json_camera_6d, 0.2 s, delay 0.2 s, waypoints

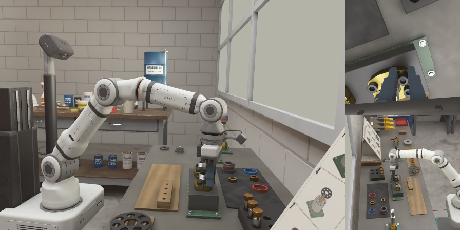R 119 205 822, -2 99 13, -31 12 -94, 16. Base. Camera 397, 2 -99 -13
{"arm": {"position": [0.119, 0.205, 0.822], "rotation": [0.950, 0.059, -0.308, -0.313, 0.119, -0.942], "gripper": 0.016}, "base": [0.000, 0.000, 0.000]}

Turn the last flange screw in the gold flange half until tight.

{"arm": {"position": [0.114, 0.206, 0.817], "rotation": [0.430, 0.122, -0.895, -0.903, 0.041, -0.428], "gripper": 0.011}, "base": [0.000, 0.000, -0.001]}
